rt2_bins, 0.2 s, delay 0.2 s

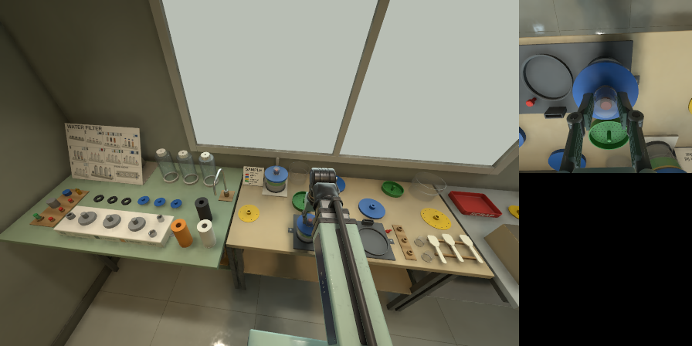R 535 40 114, 0 0 -100, 0 100 0, 33. Base. Camera 37 180 801, 73 9 -67, 13 -99 0

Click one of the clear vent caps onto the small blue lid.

0 128 128 128 128 128 128 133 128 128 128
